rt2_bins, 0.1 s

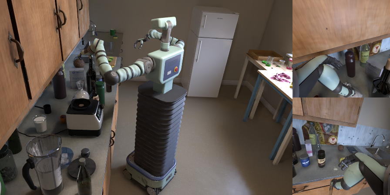R 470 -252 342, -5 57 -82, 100 9 0, 38, tips 13 14 104, 18 65 105, 4 64 105. L 399 430 421, 41 -41 -82, -71 -71 0, 65, tips 13 -1 104, 18 -78 106, 4 -78 105. Base. Camera -904 1446 1036, 50 -70 -50, -79 -61 7

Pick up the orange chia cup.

0 128 128 128 128 128 128 134 128 128 128 128 128 128 128 128 128 129 134 120 128 131 132 49 128 128 128 128 128 128 128 128 128 128 128 128
